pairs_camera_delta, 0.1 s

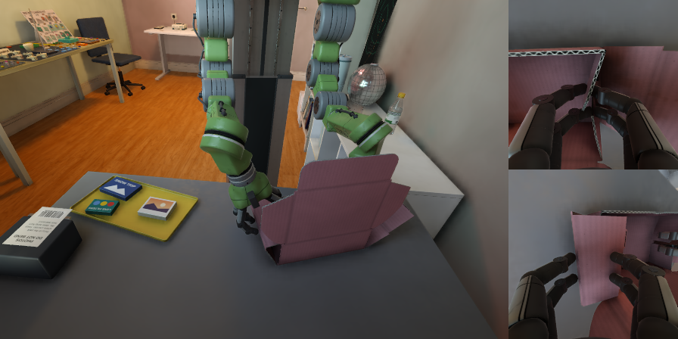R 27 123 631, 33 72 61, 91 -41 -1, 50, tips 19 -33 147, 18 33 147, -18 33 147, -18 -33 147. L 261 133 721, -4 87 50, 98 -6 19, 0, tips 18 -1 141, 18 -15 143, -18 -7 139, -18 8 139. Base. Camera 541, 6 -82 -57

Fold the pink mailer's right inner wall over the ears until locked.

R: position x=+18 y=-1 z=+4 rotation rx=-2.3 ry=-5.0 rz=+7.0 grip=-1 thumb thumb_x=+0 thumb_y=+0 thumb_z=+0 index index_x=+0 index_y=+0 index_z=+0 middle middle_x=+0 middle_y=+0 middle_z=+0 ring ring_x=+0 ring_y=+0 ring_z=+0 | L: position x=+0 y=+5 z=+6 rotation rx=+0.5 ry=+0.2 rz=-0.2 thumb thumb_x=+0 thumb_y=-9 thumb_z=-5 index index_x=+0 index_y=+16 index_z=-6 middle middle_x=+0 middle_y=+10 middle_z=-5 ring ring_x=+0 ring_y=-11 ring_z=-5
